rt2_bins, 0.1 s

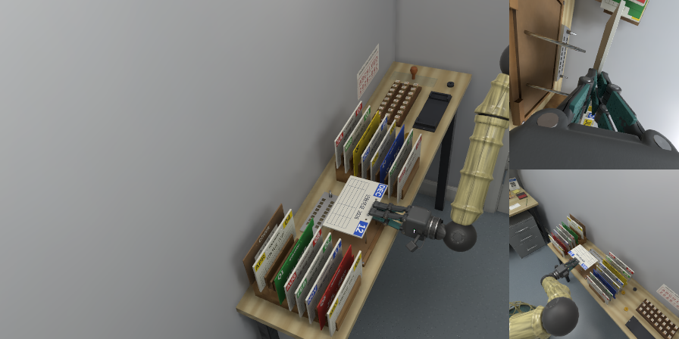R 725 -142 119, 100 0 0, 0 1 100, 4. Base. Camera 367 791 1317, 46 -55 -70, -85 -49 -17

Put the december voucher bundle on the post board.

0 129 129 125 128 128 128 254 128 128 128
